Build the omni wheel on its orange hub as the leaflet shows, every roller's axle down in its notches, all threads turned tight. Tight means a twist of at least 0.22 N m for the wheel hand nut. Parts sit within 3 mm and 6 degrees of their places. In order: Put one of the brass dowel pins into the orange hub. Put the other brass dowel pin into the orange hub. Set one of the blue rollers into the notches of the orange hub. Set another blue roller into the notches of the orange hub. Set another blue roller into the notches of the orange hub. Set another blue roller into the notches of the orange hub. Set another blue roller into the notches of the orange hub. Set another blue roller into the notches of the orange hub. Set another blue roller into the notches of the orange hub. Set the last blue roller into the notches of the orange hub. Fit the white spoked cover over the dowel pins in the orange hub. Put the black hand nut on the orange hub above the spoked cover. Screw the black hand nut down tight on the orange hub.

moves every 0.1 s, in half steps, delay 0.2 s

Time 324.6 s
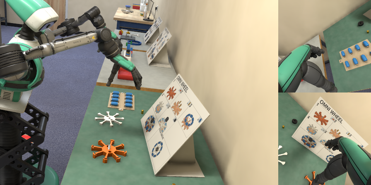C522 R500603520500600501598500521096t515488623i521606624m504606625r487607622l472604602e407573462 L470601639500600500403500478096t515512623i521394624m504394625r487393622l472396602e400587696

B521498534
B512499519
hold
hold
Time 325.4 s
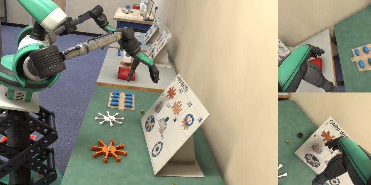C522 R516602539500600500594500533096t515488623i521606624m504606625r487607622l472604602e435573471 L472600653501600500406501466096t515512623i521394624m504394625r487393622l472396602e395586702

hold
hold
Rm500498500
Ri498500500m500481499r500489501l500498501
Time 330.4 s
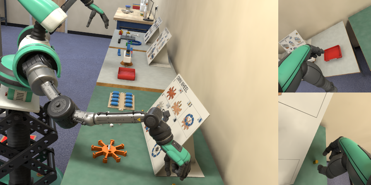C522 R551652444500600500594500465015t515526624i515568626m506544574r490540566l479539560e449619475 L442578691501600500406501466096t515512623i521394624m504394625r487393622l472396602e366590708

R500526500i500494500
R500518500t500503500i500494500
R500510500t500503500i501494500
Rt500504500i501494500
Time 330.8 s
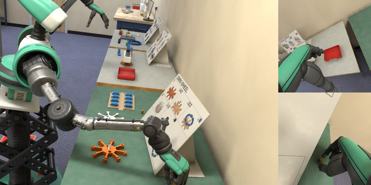C522 R551660444500600500594500465007t515530624i515561626m506544574r490540566l479539560e448622476 L443578691501600500406501466096t515512623i521394624m504394625r487393622l472396602e366590708

Rt500504500i501494500
Rt500501500i500496499
Rt501506498i501492497m500500499r500500499l500500499
R500496500t501511496i502488494m500500497r500500497l501500497
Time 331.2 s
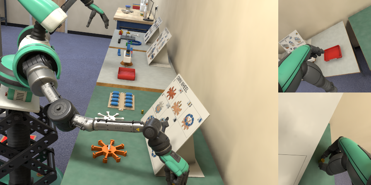C522 R551661444500600500594500465003t515533625i516557627m506544574r490540566l479539560e448623476 L443578691501600500406501466096t515512623i521394624m504394625r487393622l472396602e366590708

R500482500t502515495i502490495
R496460502500498500500t502517495i502489495m500500497r500500497l501501497
R482432504500492500500i503486495m500500497r500500497l501500498
R465418506500484500500m500500497r500500497l500500498
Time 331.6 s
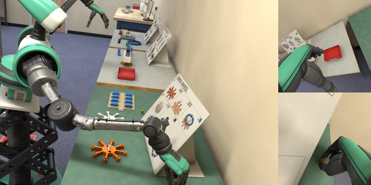C522 R551659444500600500594500465001t515533624i516555626m506544571r490540563l479539557e448622476 L443578691501600500406501466096t515512623i521394624m504394625r487393622l472396602e366590708

R451440509500482500500t501513496i502483494m500500497r500500497l500500498
R446472513500484500500e448510472
R445494514500486500500m500500497r500501497l500501498
R443498511501488502500
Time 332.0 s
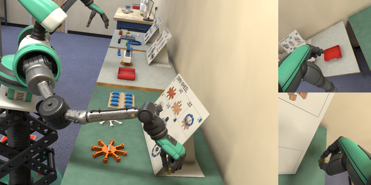C522 R544646445500600500597500474000t515534624i516556626m506544568r490540560l479540554e443618471 L442578691501600500406501466096t515512623i521394624m504394625r487393622l472396602e366590708

R433498518501486502500t502514496m500500497l500501498e451550495
R407500533501480502500r499501499e438570502
R383500547501474502500
R376500560499472503500m500501498l500501499
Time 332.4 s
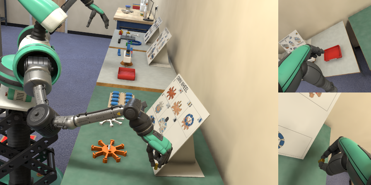C522 R532645449501600500599499483001t515534624i516555626m506544564r491541557l479541552e433626468 L443578691501600500406500466096t515512623i521394624m504394625r487393622l472396602e365590708

R385500573499472503500r500501499
R394502588499472503500
R404502599502470504500
R416498609502470504500
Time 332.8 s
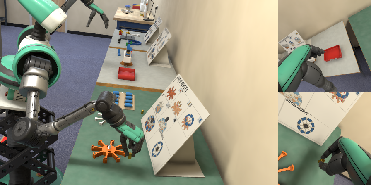C522 R509645462501600499600499502002t515534624i516555626m506545562r490542556l478542551e419643472 L442578691501600500406501466096t515512623i521394624m504394625r487393622l472396602e366590708

R429496609502472504500
R444502602502474504500e470520517
R459512579502480504500
R478526545
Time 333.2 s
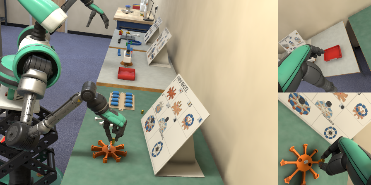C522 R493644483501600499598499521002t515534624i516555626m506545562r490542556l478542551e410652478 L442578691501600500406501466096t515512623i521394624m504394625r487393622l472396602e366590708

R493528517503496501500
R499520503
hold
hold
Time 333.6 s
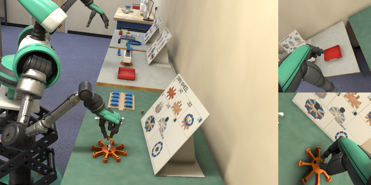C522 R489649491500600500596500528002t515534624i516555626m506545562r490542556l478542551e405655481 L442578691501600500406501466096t515512623i521394624m504394625r487393622l472396602e366590708

hold
R499508503
R500516504501500497500
R498522505500500496500
R498522505500500496500
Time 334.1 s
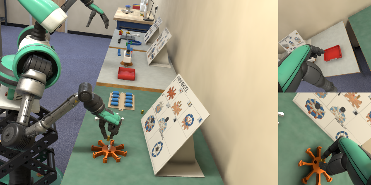C522 R489650491500600500596500528002t515534624i516555626m506545562r490542556l478542551e404656481 L442578691501600500406501466096t515512623i521394624m504394625r487393622l472396602e366590708

R499520503
R501514502
R504510498
R504510498
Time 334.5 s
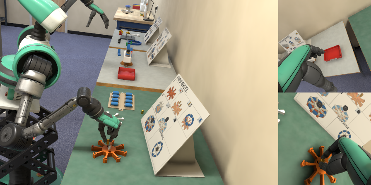C522 R489654492503600500596497528002t515534624i516555626m506545562r490542556l478542551e400658484 L442578691501600500406501466096t515512623i521394624m504394625r487393622l472396602e366590708

R504510498
R500508500
R498506501
R498506501
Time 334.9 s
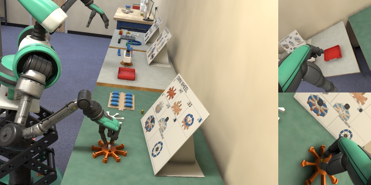C522 R490656492503600500596498528002t515534624i516555626m506545562r490542556l478542551e400658485 L443578691501600500406501466096t515512623i521394624m504394625r487393622l472396602e366590708

hold
hold
hold
R500502500t501507498i501492497
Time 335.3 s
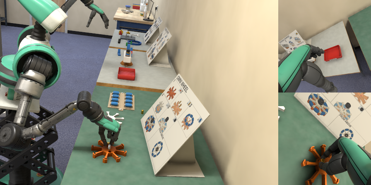C522 R490658492503600500596497528002t515534624i516555626m506545562r490542556l478542551e399659485 L442578691501600500406501466096t515512623i521394624m504394625r487393622l472396602e366590708

Rt500499500i500499500
Ri500501500
Rt500499500i500501500
Rt500498500i500502500
R500496500t500497500i499503500
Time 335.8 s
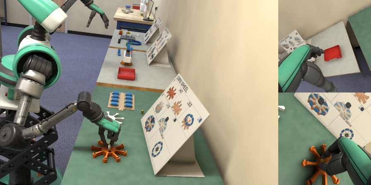C522 R490658492503600500596497528004t515532624i516556627m506545562r490542556l478542551e399659485 L442578691501600500406501466096t515512623i521394624m504394625r487393622l472396602e366590708

R500488500t501491500i499512499m500499504r500500503l500498503
R500476500t500489500i499514499r500499504l500499503
R497462499t500493500i499510499m500499508r500497505l501498506
R499452498t500499500i500504500m500500505r500499505l500499504
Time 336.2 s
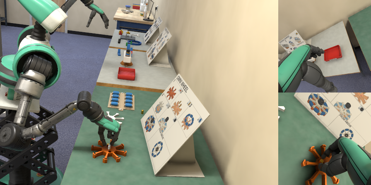C522 R490657492503600500596497528010t515528624i515561626m506545563r490542557l478541551e399659485 L442578691501600500406501466096t515512623i521394624m504394625r487393622l472396602e366590708

R500456500m500500503r500500504l500500503
R500468500m500500502r500501503l500500502
R500482500m500500502r500500502
Rm500500502r500500502
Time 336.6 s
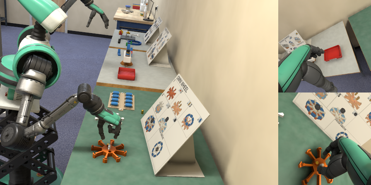C522 R490649492503600500596497528020t515522624i515571626m506544570r490540563l478540557e404656482 L442578691501600500406501466096t515512623i521394624m504394625r487393622l472396602e366590708

Rm500500502l501500501
Rm500500502
Rm500500502
Rl500499501
B500501500
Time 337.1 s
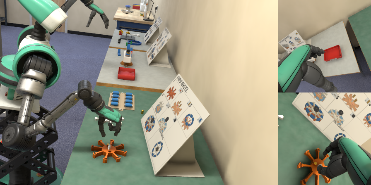C522 R490647492503600500596497528020t515523624i515571626m506543574r490540566l479540559e405655481 L442578691501600500406501466096t515512623i521394624m504394625r487393622l472396602e366590708

B500507500
B501519500
B501533501
B501545501
B501552501
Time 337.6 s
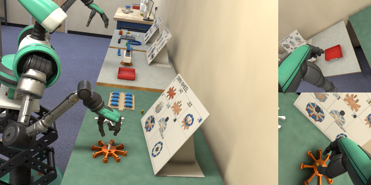C522 R489647495502600501596497528020t515523624i515571626m506543574r490540566l479539560e404655484 L442577694500600501406501466096t515512623i521394624m504394625r487393622l472396602e365590711

B501555500
B501553500
B501548500
B501537501
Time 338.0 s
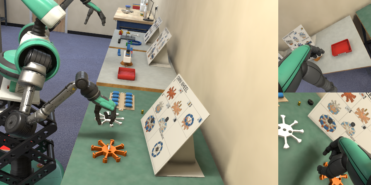C522 R482647516503600500596497528020t515523624i515571626m506543574r490540566l479539560e398655503 L434578716501600500406501466096t515512623i521394624m504394625r487393622l472396602e358590730

B500524501
hold
hold
hold
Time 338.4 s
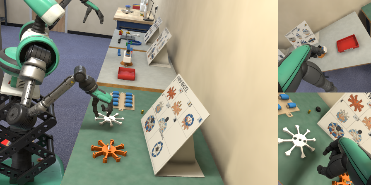C522 R477646530503600500596497528020t515523624i515571626m506543574r490540566l479539560e393655517 L429579730501600499406501466096t515512623i521394624m504394625r487393622l472396602e353590744

hold
hold
hold
hold
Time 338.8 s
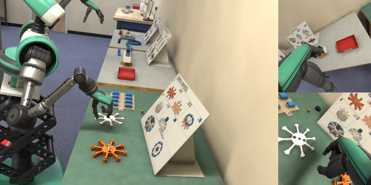C522 R478647528503600500596497528020t515523624i515571626m506543574r490540566l479539560e393655518 L430578728501600500406501466096t515512623i521394624m504394625r487393622l472396602e353590745

hold
R513500513
R530498534500502500500
R555496562500518500500
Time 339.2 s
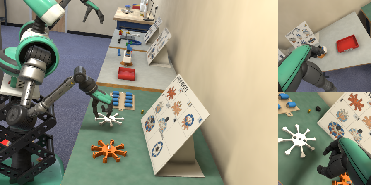C522 R478647529503600500596497528020t515523624i515571626m506543574r490540566l479539560e393655518 L430578728501600500406501466096t515512623i521394624m504394625r487393622l472396602e353590745

R576494581500536500500
R590494596501552502500
R593494601501558502500
R582496589502552499500e609414477
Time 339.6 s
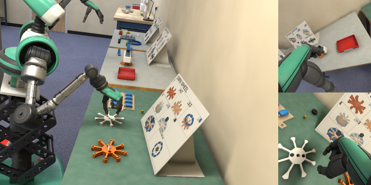C522 R490646542501600500599499513020t515523624i515571626m506543574r490540566l479539560e402651514 L430578728501600500406501466096t515512623i521394624m504394625r487393622l472396602e353590745

R567496572501544497500e597420492
R557496561502538499500e589438512
R558496558502540499500e591466539
R562496561502540499500
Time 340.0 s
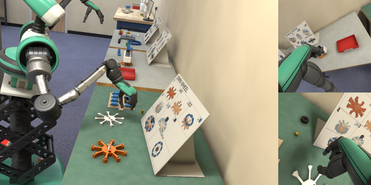C522 R505646558500600499598500479020t515523624i515571626m506543574r490540566l479539560e423635510 L430578728501600500406501466096t515512623i521394624m504394625r487393622l472396602e353590745

R564498566502540499500
R566500570502542499500
R566508570502544499500
R555518560502538499500
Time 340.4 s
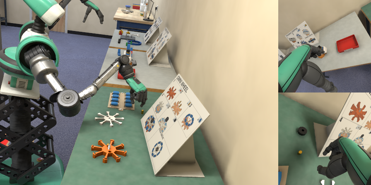C522 R518645571499600500588500453020t515523624i515571626m506543574r490540566l479539560e442633523 L430578728501600500406501466096t515512623i521394624m504394625r487393622l472396602e353590745

R531528536499522498500
R511528513
R500516500
hold
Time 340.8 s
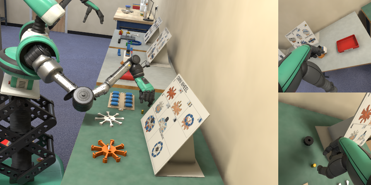C522 R527649581499600500576500435020t515523624i515571626m506543574r490540566l479539560e453635541 L430578728501600500406501466096t515512623i521394624m504394625r487393622l472396602e353590745

R500500500
hold
hold
Re503480483
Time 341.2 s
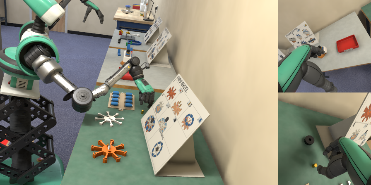C522 R527651581500600500576500436020t515523624i515571626m506543574r490540566l479539560e452636541 L430578728501600500406501466096t515512623i521394624m504394625r487393622l472396602e353590745

Re507460470
R499498498e508448462
Re506448468
Re504448473
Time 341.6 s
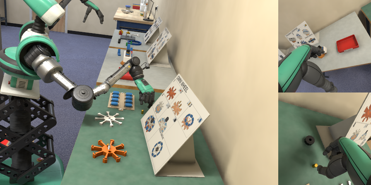C522 R527651581500600500576500436020t515523624i515571626m506543574r490540566l479539560e453633538 L430578728501600500406501466096t515512623i521394624m504394625r487393622l472396602e353590745

Re504448476
Re504450478
Re504452482
R500500500501500502500
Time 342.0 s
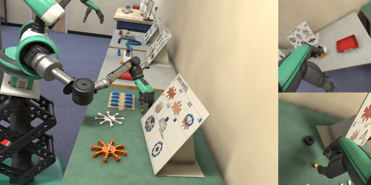C522 R527651581500600500576499436020t515523624i515571626m506543574r490540566l479539560e454622533 L430578728501600500406501466096t515512623i521394624m504394625r487393622l472396602e353590745

hold
hold
hold
R492516506t500503500i500496500
